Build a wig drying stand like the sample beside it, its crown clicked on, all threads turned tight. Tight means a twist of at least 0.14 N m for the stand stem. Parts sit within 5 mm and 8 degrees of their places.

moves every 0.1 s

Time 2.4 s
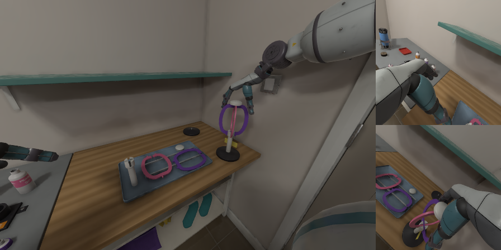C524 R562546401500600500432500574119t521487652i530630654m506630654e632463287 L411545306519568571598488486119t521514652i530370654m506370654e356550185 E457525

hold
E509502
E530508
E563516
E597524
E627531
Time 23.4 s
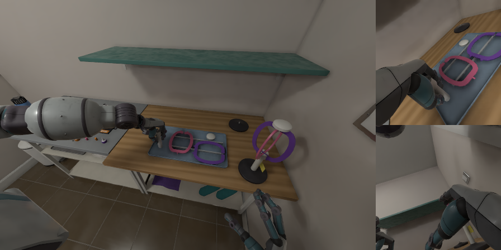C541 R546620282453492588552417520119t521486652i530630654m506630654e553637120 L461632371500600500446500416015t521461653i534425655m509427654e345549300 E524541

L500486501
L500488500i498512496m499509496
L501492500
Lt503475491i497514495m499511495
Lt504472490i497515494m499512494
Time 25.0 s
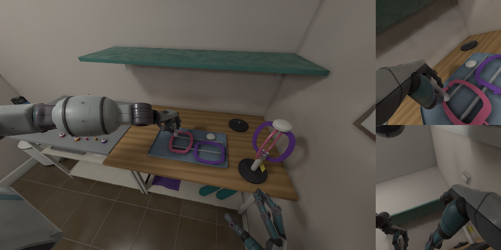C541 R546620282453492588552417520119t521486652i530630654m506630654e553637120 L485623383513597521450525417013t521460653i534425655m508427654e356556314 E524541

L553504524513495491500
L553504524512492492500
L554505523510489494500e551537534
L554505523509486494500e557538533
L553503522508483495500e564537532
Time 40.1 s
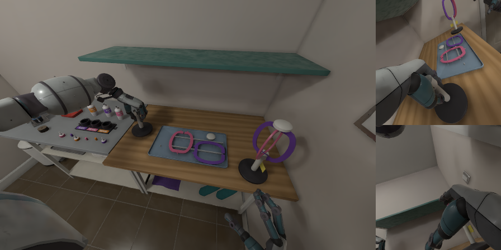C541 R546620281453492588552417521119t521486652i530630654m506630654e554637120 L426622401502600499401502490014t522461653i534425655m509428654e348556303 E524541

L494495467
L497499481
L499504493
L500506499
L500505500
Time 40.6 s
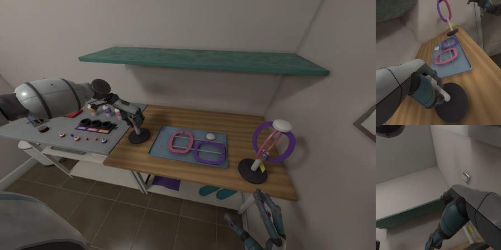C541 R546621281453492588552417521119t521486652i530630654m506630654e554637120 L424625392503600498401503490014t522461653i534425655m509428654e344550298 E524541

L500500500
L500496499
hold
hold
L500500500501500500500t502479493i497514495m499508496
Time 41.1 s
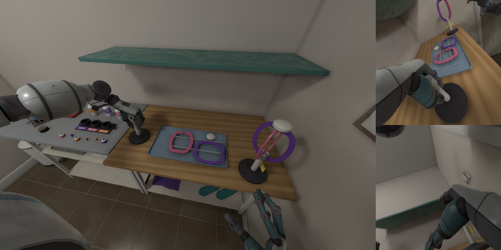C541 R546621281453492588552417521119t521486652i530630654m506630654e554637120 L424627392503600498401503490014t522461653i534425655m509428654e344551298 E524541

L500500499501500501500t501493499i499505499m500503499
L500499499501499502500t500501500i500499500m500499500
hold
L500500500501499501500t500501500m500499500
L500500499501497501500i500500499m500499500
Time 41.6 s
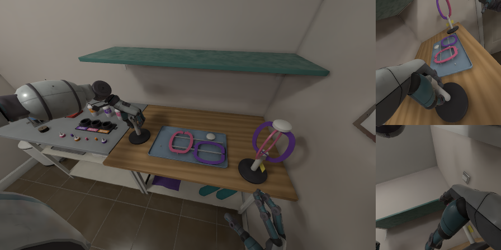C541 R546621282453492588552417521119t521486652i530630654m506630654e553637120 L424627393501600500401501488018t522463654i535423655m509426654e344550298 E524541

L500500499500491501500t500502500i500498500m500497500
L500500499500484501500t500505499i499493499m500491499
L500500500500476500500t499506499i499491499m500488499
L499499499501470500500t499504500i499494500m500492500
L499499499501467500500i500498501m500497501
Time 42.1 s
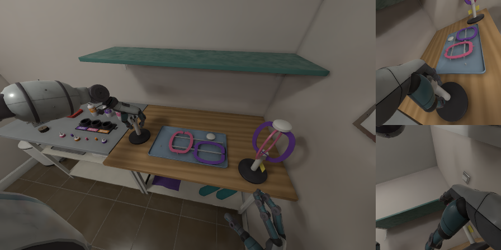C541 R546621282453492588552417520119t521486652i530630654m506630654e554637120 L424627392499600500412499452034t521469653i534414654m509415654e340543293 E524541

L500500498501468499500i500501501
L501500499500470499500t500499500
L501500499500472499500
L501500499501473500500
L500501498501473500500
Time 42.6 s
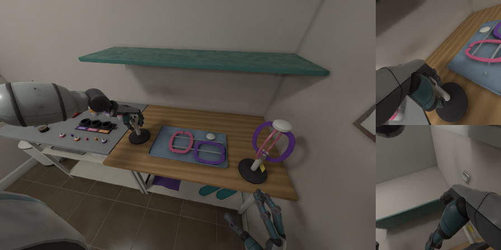C541 R546621282453492588552417520119t521486652i530630654m506630654e553637120 L424627392500600500447500415032t521468654i534416655m509415655e338536288 E524541

L500500498500471500500
L501500499500470500500
L501500500500469500500
L501501500500464501500
L500501500500457501500
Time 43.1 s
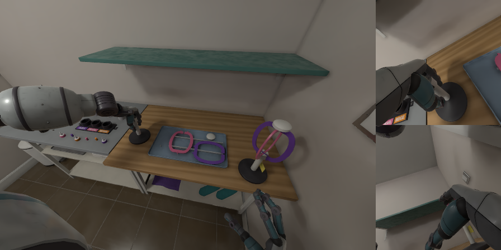C541 R546620282453492588552417520119t521486652i530630654m506630654e554637121 L424627392501600500502499400032t521468654i534416655m509415655e339539290 E524541

L501501500500452501500
L501501500500447501500e521546533
L502501499499448501500
L502500500499453502500
L502500499499466502500
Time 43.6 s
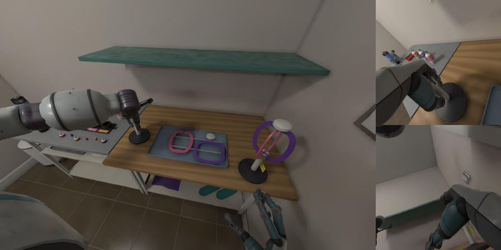C541 R546620281453492588552417520119t521486652i530630654m506630654e553637120 L424626392502600501571499429032t521468654i534416655m509415655e348558304 E524541

L501502499499484502500
L500500499499495502500
hold
L500500499
hold
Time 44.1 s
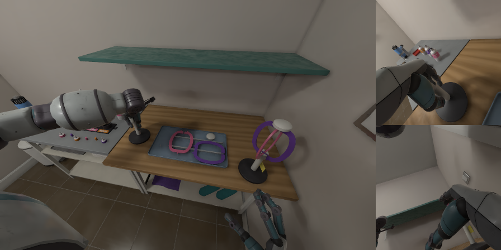C541 R546620281453492588552417520119t521486652i530630654m506630654e553637120 L424626391500600500580500440032t521468654i534416655m509415655e352562307 E524541

hold
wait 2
L500501500
L501502501
hold
hold
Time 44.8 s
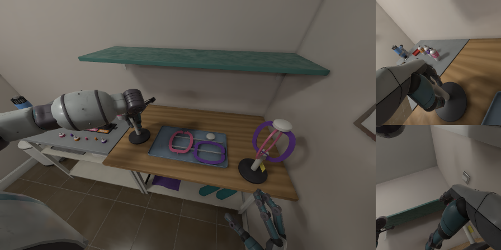C541 R546620281453492588552417520119t521486652i530630654m506630654e553637120 L424627392500600500580500440032t521468654i534416655m509415655e352563308 E524541

hold
Lt500498500i500502500m500502500
Lt500494500i500506500m500505500
Lt500491500i500509500m500508500
L500500500500501500500t500494500i500506500m500505500
L501500500t500495500i500506500m500505500
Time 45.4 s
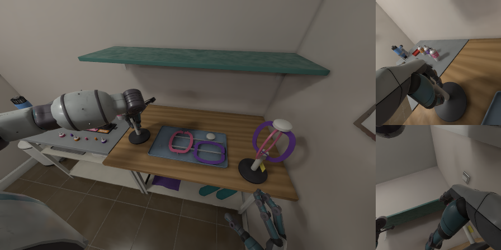C541 R546620281453492588552417520119t521486652i530630654m506630654e553637120 L424627392500600500579500439019t522462654i534423655m509422655e352563308 E524541

L501500500500502500500t500498499i500502499m500501499
L501500500500506500500t501488497i499507498m500505498
L500500500500513500500t502479493i498512496m499509496
L500499500500529499500t502482494i498510497m499508497
L499499501500545499500t502483495i498510497
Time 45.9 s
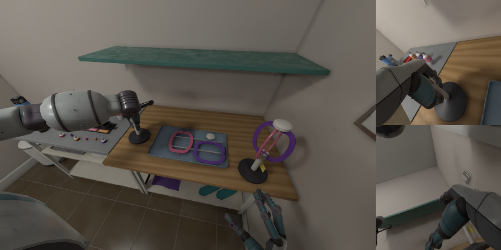C541 R546620281453492588552417520119t521486652i530630654m506630654e553637120 L424627392500600499559500419015t521459653i534424655m508424654e348558304 E524541

L499499500500554499500
L499498500501555499500t502481494i498511497m500508497
L499498501501549498500t502479493i498511496m500509497
L499498501501541498500
L500498501500537498500t502480494m500508497
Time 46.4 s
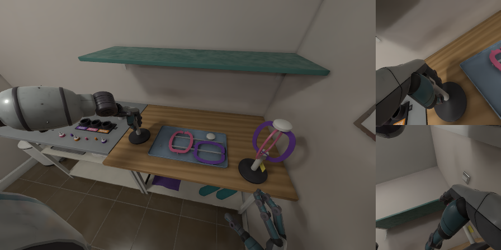C541 R546620281453492588552417520119t521486652i530630654m506630654e554637120 L424627392499600500480500402014t521460653i534425655m508425654e339539290 E524541

L500498502500533499500i498510497
L500498502500530499500t502481494
L500498502501528499500m500507497
L500498503501528499500t502482494i498509497
L500498503500528499500m500506497
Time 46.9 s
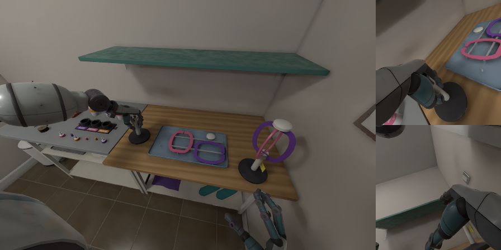C541 R546620281453492588552417520119t521486652i530630654m506630654e554637120 L424627392499600500433500426015t522461653i534425655m509425654e338537288 E524541

L500498503500528499500t501483495
L500498503500528500500m500505498
L501498503500529500500
L501498503499534500500
L501499503499539500500
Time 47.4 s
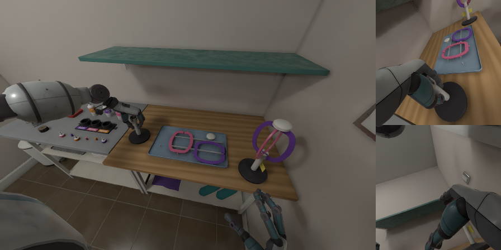C541 R546620282453492588552417520119t521486652i530630654m506630654e554637120 L424627392500600500404500471015t522461653i534425655m509425654e341544294 E524541

L502499502499545500500e520535530
L502499502499550500500
L503499502499555500500
L503500501499556500500
L503500501499553501500
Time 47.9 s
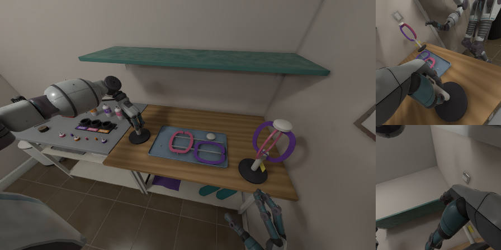C541 R546620281453492588552417520119t521486652i530630654m506630654e554637120 L424627392502600501418501557015t523460653i534425655m509425654e354562310 E524541

L504499500499544502500
L504499500499532502500
hold
L503499500499506501500
Lt498483495
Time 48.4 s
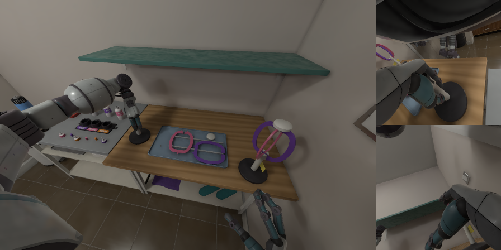C541 R546620281453492588552417520119t521486652i530630654m506630654e554637120 L424627393501600500444500583015t523460653i534425655m509425654e364569319 E524541

hold
Lt499486496i499507498m500504499
Lt500495498i500503499m500501499
L502499499500499500500t501500500i500499500m500500499
L502500499500498500500t500501500m500499500
L502499500500497500500i499499500
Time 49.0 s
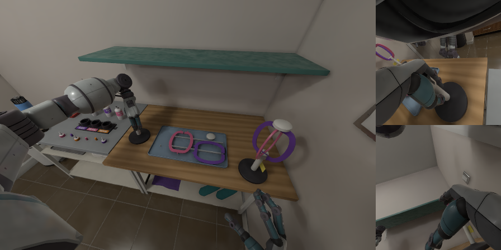C541 R546620281453492588552417520119t521486652i530630654m506630654e554637120 L425627392501600500443500582018t524463654i534423655m509425654e364569319 E524541

L501499500500491501500t499500500i500499500m500498501
L500500500500483501500t499501500i500497500m500497500
L499500500500469500500t499505499i500493499m500493500
L499500500500455499500t499507499i499492499m500493500e468477470
L497499500500447499500t499505499i500495500
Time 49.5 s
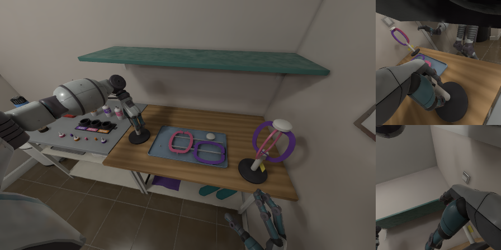C541 R546620281453492588552417521119t521486652i530630654m506630654e553637120 L425627392499600500415499553029t522467653i534417654m509418654e356565312 E524541

L497498500501445499500t499501500i500499500
L498499499501446499500
L499498500501448498500i500501500
L499498499501455498500
L499499499501462498500
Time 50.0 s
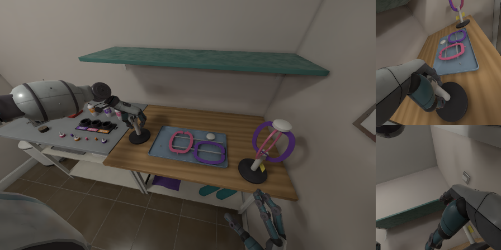C541 R546620282453492588552417520119t521486652i530630654m506630654e554637121 L424627393499600499406499466032t522469653i534416654m509416654e342546295 E524541

L500500499501467499500
L500500499501469499500
L500500499501470500500
L500500498501471500500
L501500498501472500500
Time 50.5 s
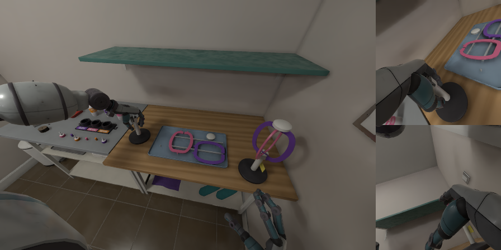C541 R546620282453492588552417520119t521486652i530630654m506630654e553637121 L424627392500600499437499422032t522469653i534416655m509416654e339537289 E524541

L501500499501472500500
L500500500500470500500
L500500500500469500500
L500500499500467500500
L500500499500461501500
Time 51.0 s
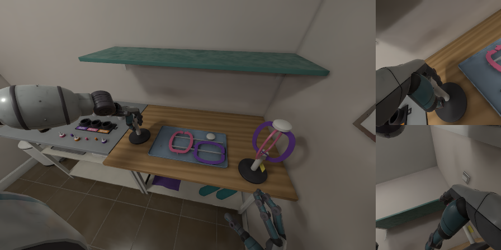C541 R546620282453492588552417520119t521486652i530630654m506630654e553637120 L424627392501600499486499401032t522469653i534416655m509416654e339538290 E524541

L501501500500453501500
L501501500500448502500e518545530
L501501500500446502500
L501500500500450502500
L502501499499459502500
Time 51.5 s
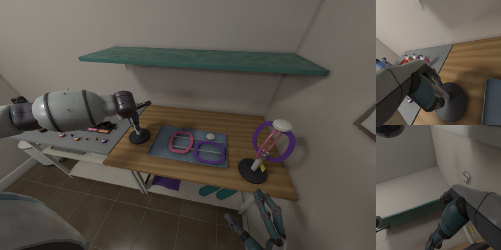C541 R546620282453492588552417520119t521486652i530630654m506630654e553637120 L424627392502600501565499424032t522469653i534416655m509416654e347557302 E524541

L501500499499475502500
hold
hold
hold
L500501500
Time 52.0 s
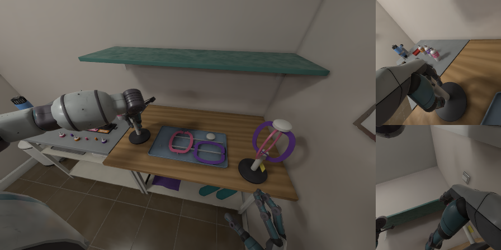C541 R546620282453492588552417520119t521486652i530630654m506630654e553637120 L424626392501600501580500440032t522469653i534416655m509416654e352563307 E524541

hold
hold
Lt500497500i500503500m500503500
Lt500494500i500506500m500506500
L500500500499501500500t500491500i500509500m500509500
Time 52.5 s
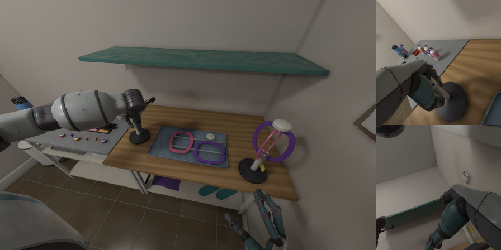C541 R546620282453492588552417520119t521486652i530630654m506630654e553637120 L424627392500600500580500440024t522465653i534420655m509420655e352564307 E524541

Lt500491500i500505500m500505500
L500500501500501500500t500496500i500501500m500505500
L500500500500502500500t500496499i499503499m500502499
L500500500500506500500t501485495i498509497m499507497
L499500500500513500500t502482494i498511497m499508496
